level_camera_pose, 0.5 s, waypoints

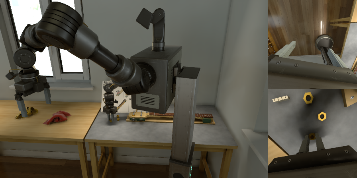R -214 857 1424, 0 100 0, 94 0 -35, 21. L -403 360 706, 0 100 0, 39 0 92, 110. Base. Camera 1692, -1 38 93, 100 2 0
R447714606500600500594500465021 L399590426500600500539500592110 B500500500

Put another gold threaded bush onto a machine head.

R453696608500600500600500495000
